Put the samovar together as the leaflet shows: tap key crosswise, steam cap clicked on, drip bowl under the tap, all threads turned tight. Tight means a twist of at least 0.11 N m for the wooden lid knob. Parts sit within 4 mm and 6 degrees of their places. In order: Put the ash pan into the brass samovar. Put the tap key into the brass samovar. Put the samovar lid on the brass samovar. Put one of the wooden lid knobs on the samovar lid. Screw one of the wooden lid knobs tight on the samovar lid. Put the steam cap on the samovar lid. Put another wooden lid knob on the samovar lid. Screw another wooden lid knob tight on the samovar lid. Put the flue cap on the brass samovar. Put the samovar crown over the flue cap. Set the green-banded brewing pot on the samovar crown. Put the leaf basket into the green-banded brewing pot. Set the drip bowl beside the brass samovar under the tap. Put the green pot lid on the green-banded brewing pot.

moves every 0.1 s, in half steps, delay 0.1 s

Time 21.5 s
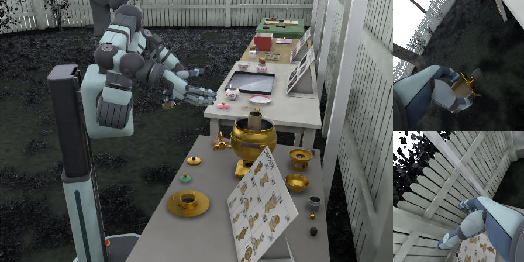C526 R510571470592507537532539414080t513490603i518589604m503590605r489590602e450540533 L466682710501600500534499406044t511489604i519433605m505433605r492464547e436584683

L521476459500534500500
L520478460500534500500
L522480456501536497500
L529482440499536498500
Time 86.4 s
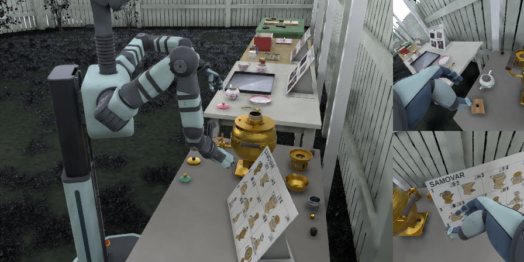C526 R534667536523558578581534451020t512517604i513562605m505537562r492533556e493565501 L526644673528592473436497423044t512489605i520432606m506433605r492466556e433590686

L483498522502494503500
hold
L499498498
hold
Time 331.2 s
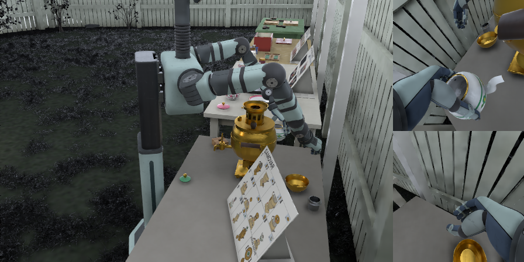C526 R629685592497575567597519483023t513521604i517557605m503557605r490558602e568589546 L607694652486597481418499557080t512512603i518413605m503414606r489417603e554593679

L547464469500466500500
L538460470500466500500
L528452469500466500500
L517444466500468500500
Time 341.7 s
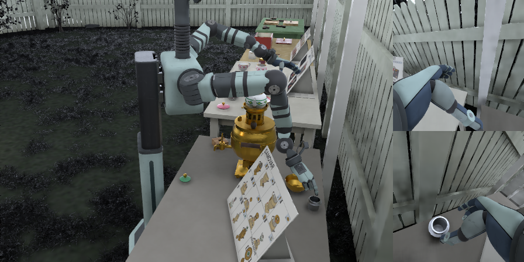C526 R619702541541590511526499403046t513499605i513579606m505536563r492534556e572597552 L625635695539571442413508452080t512524596i518398596m504397597r490396594e519581730

L506538513495496496500
L500514504
hold
hold
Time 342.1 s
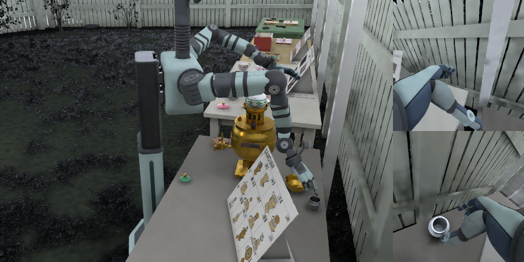C526 R619702541541590511526499403046t513499605i513579606m505536563r492534556e572597552 L627642697542569441414509450080t512524596i518398596m504397597r490396594e520587732

hold
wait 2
L500498496
R499500498
hold
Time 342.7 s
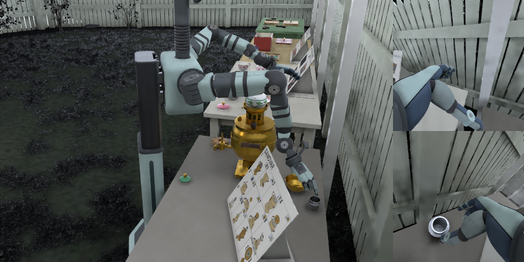C526 R619702541541590511526499403046t513499605i513579606m505536563r492534556e572597552 L627642697542569441414509450080t512524596i518398596m504397597r490396594e521587732

hold
hold
R501510502
R507522503
R514534503
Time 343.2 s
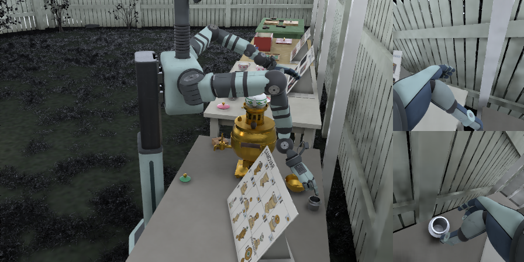C526 R619703541542590511526499403046t513499605i513579606m505536563r492534556e572598552 L627642697542569441414509450080t512524596i518398596m504397597r490396594e521587732

R518540506501500497500
R517540504
R514534503
R507526503
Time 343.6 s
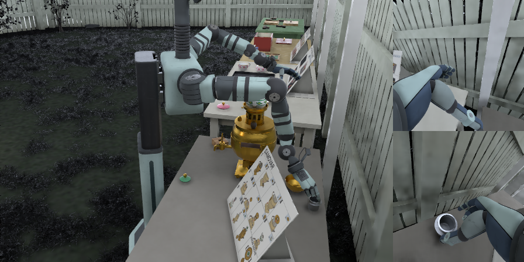C526 R623711541542590511526499403046t513499605i513579606m505536563r492534556e573607555 L627642697542569441414509450080t512524596i518398596m504397597r490396594e521587732

R503520501
R503514501
R503510501
R500504500
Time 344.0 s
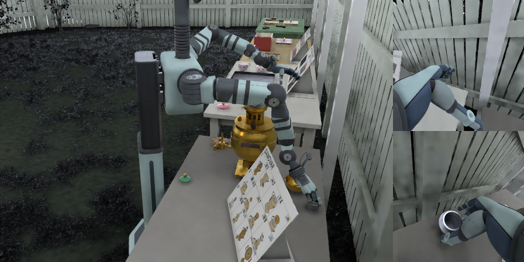C526 R625716542542590511526499403046t513499605i513579606m505536563r492534556e574612557 L627642697542569441414509450080t512524596i518398596m504397597r490396594e521587732

hold
R497500499
hold
Ri500499500
Rt500504500i500496500
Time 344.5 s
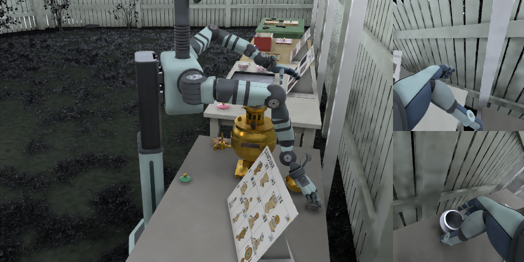C526 R625717542542590511526499403045t513500605i513578606m505536563r492534556e574613557 L627642697542569441414509450080t512524596i518398596m504397597r490396594e521587732

Ri500496500
Ri500496500
Rt500503500i500496500
Rt500503500i500496500
Ri500496500
Rt500503500i500496500
Rt500503500i500496500
Rt500503500i500495500
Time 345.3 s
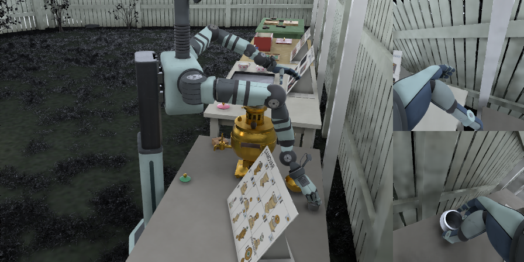C526 R625717542542590511526499403033t513507605i513569606m505536563r492534556e574613557 L627642697542569441414509450080t512524596i518398596m504397597r490396594e521587732

Rt500503500i500495500
Rt500503500i500495500
Rt500503500i500495500
Rt500501500i500497500
Rt500506500i500493499m500500499r500500498
Rt500511499i501489498m500500497
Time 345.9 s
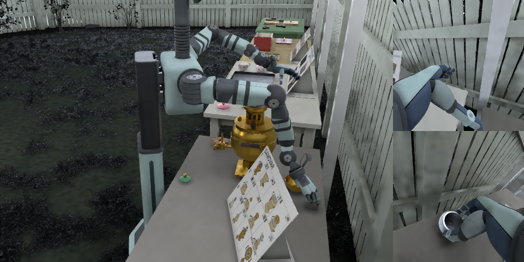C526 R625717542542590511526499403029t513508605i512564606m505536562r492534555e574613557 L627642697542569441414509450080t512524596i518398596m504397597r490396594e521587732

R497498499t500512499i501488498r500500497
R497492499t501513499m500500497
R499484498i501487498m500500497r500500498
R499474498r500500498
R499470498t500512499m500500497r500500498
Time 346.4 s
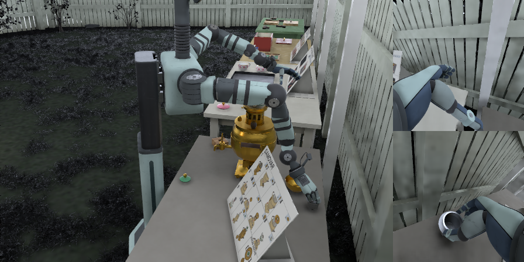C526 R625716542542590511526499403029t513509605i512564606m505537558r492534553e574611556 L627642697542569441414509450080t512524596i518398596m504397597r490396594e521587732

R499474498
R497480499m500500498r500500498
R497488499m500500498r500500498
hold
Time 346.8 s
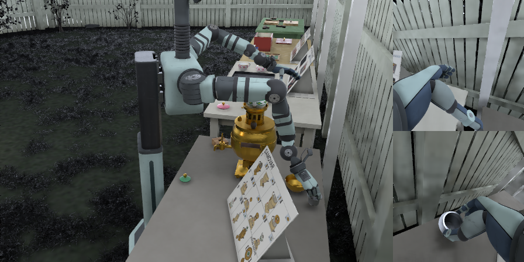C526 R625710542542590511526499403029t513509605i512564606m505537555r492534550e573606555 L627642697542569441414509450080t512524596i518398596m504397597r490396594e521587732

Rt499512499m500501498r500501498
hold
R498496501
R497480514500494500500
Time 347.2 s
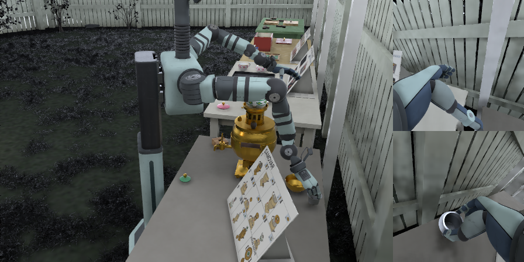C526 R625710542542590511526499403029t513509605i512564606m505538553r492535548e573606555 L627642697542569441414509450080t512524596i518398596m504397597r490396594e521587732

R495460526500488500500r500501499
R493438542500484500500
R491424553500480500500
R491416557500476500500
